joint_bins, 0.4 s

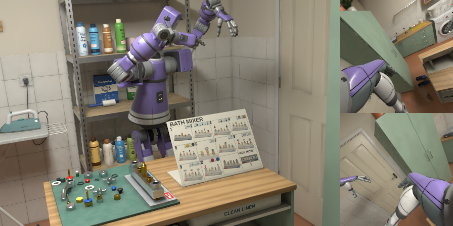R joints 108 45 -56 90 -49 69 -126, 410 -36 592, -52 77 -36, 85 51 -14, 72, tips 15 -12 123, 16 105 124, 6 44 74, -10 40 66. L joints 16 133 35 95 126 -83 28, 349 279 616, 0 0 -100, -100 0 0, 96, tips 15 12 123, 21 -106 124, 4 -106 125, -13 -107 122. Torso joints 525. Base. Camera 1831 -1331 704, -76 60 -24, 63 78 -7

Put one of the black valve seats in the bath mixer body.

70 178 154 154 200 59 118 190 128 128 128 128 128 128 128 128 128 128 128 128 129 128 128 128 128 128 128 255 128 128 128 128 128 128 128 128 128 128 128 128 128 128 128 128
